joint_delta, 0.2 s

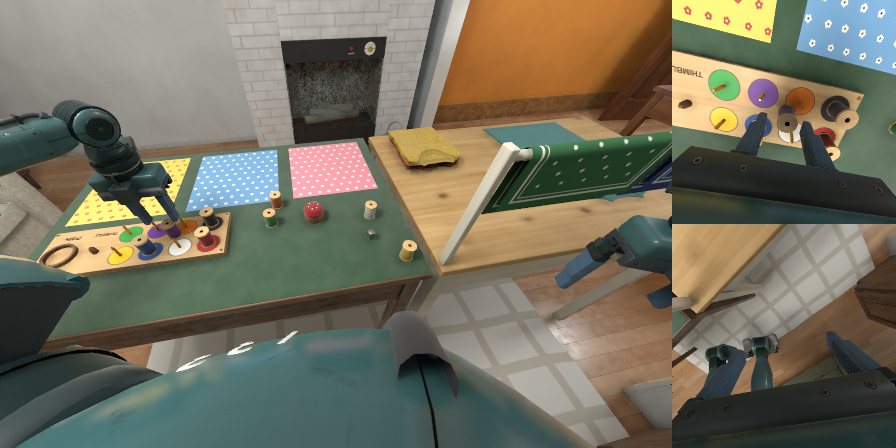R joints -28 119 22 121 109 -70 40, 369 -326 917, 0 0 -100, 0 -100 0, 110. L joints 72 91 -77 104 89 -85 38, 360 489 857, 0 0 -100, 42 -91 0, 46. Torso joints 315. Base. Head 15 48. Camera 105 20 1241, 65 17 -74, 26 -97 0

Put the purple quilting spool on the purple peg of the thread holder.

L490497494505495515509500
